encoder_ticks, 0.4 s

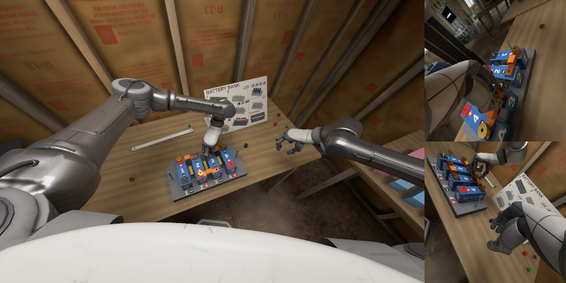R joints 24 77 -46 126 69 -41 -5, 506 -301 193, 1 0 -100, 55 83 1, 29, tips 15 28 134, 26 73 135, 7 73 135, -11 44 71. L joints 73 25 -88 85 108 -93 -125, 514 59 129, -1 1 -100, 95 -31 -1, 25, tips 15 -30 134, 27 -71 135, 6 -72 134, -11 -47 61. Torso joints 924. Base. Head 5 55. Camera 128 4 762, 57 5 -82, 9 -100 0
2318,2921,1521,3487,2838,1581,1994,29,15,28,134,26,73,135,7,73,135,-11,44,71,2877,2329,1049,3020,3280,994,625,25,15,-30,134,27,-71,135,6,-72,134,-11,-47,61,924,0,0,2048,2109,2675

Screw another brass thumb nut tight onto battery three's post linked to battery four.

2319,2921,1521,3488,2838,1580,1995,28,15,28,134,26,73,136,6,74,135,-11,44,70,2848,2432,1101,3079,3353,1168,919,27,16,-30,134,26,-72,135,7,-73,135,-11,-43,70,924,0,0,2048,2110,2675
